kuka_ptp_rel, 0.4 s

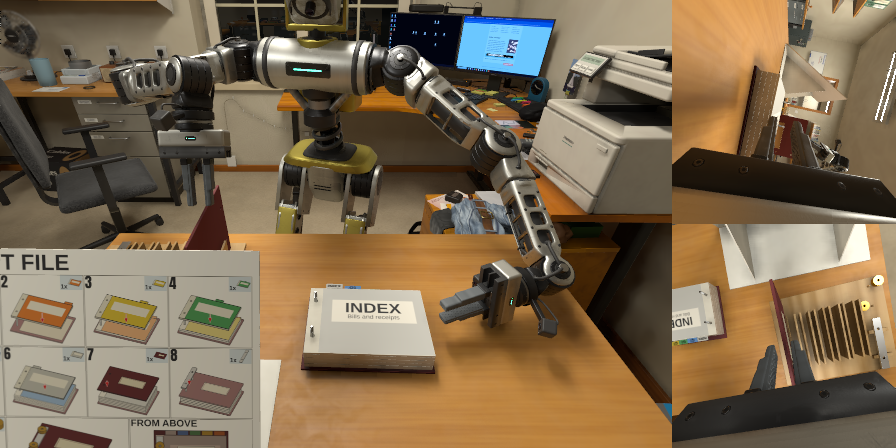R joints 86 24 -77 92 -108 87 46, 526 -49 1005, 33 12 -93, 35 -94 0, 20. L joints 42 57 -64 38 -4 76 -30, 519 411 865, 58 -81 -12, 4 -12 99, 20. Torso joints 403. Base. Camera 995 362 1327, -80 -26 -55, -31 95 1

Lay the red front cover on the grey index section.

R: PTP_REL {A1 -3.81, A2 0.46, A3 -2.20, A4 0.45, A5 -3.53, A6 -3.65, A7 0.61}
